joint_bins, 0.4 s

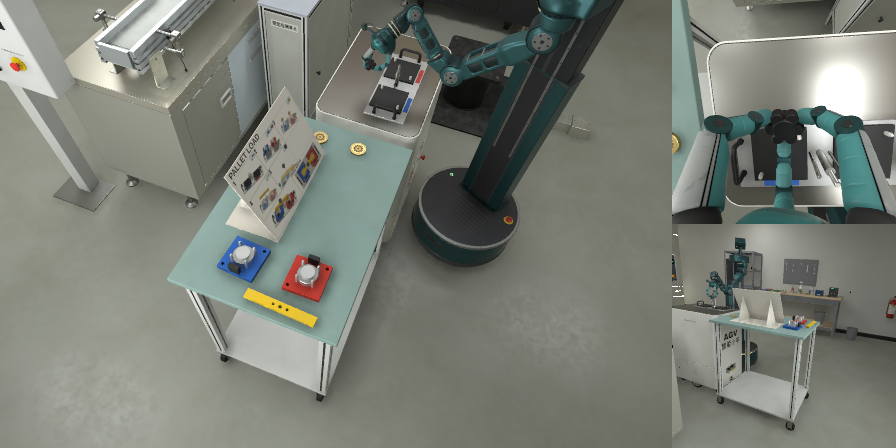R joints 66 40 99 37 -94 131, 376 -477 999, 18 -29 -94, -98 5 -20, 35, tips 0 -24 152, 22 13 152, -23 13 152. Torso joints 636. Base. Camera 1498 536 2128, -39 -39 -83, -76 65 5

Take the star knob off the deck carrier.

126 128 127 127 129 128 34 128 129 128 128 128 128 127 128 128 128 136 128 123
